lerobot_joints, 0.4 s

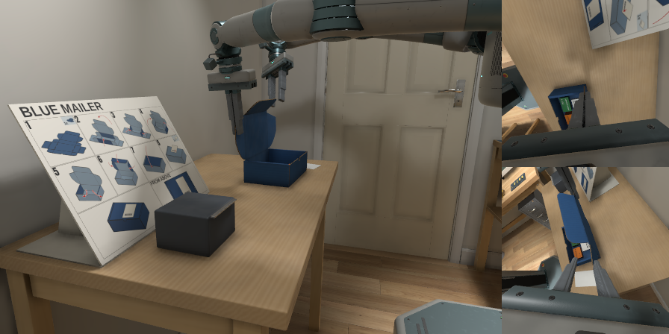R joints 105 30 -121 61 -34 73 -40, 735 -182 999, -12 52 -85, 80 -46 -40, 40. L joints 89 15 -90 50 -82 87 -62, 778 116 927, -6 -15 -99, 99 -12 -4, 2. Torso joints 687. Base. Camera 441 1036 1055, 30 -92 -24, -95 -31 0
{"right_j1.pos": 105.0, "right_j2.pos": 29.6, "right_j3.pos": -120.9, "right_j4.pos": 60.7, "right_j5.pos": -33.6, "right_j6.pos": 72.6, "right_j7.pos": -39.7, "right_grip.pos": 31, "left_j1.pos": 88.9, "left_j2.pos": 15.3, "left_j3.pos": -90.1, "left_j4.pos": 50.3, "left_j5.pos": -81.9, "left_j6.pos": 86.6, "left_j7.pos": -62.1, "left_grip.pos": 1, "t1.pos": 686.6, "forward.pos": 0.0, "left.pos": 0.0, "turn_left.pos": 0.0}

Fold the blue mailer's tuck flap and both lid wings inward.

{"right_j1.pos": 110.4, "right_j2.pos": 23.4, "right_j3.pos": -127.0, "right_j4.pos": 71.4, "right_j5.pos": -55.8, "right_j6.pos": 65.5, "right_j7.pos": -35.4, "right_grip.pos": 31, "left_j1.pos": 88.9, "left_j2.pos": 15.2, "left_j3.pos": -90.1, "left_j4.pos": 50.0, "left_j5.pos": -81.8, "left_j6.pos": 86.7, "left_j7.pos": -62.3, "left_grip.pos": 0, "t1.pos": 686.2, "forward.pos": 0.1, "left.pos": -0.1, "turn_left.pos": 0.0}
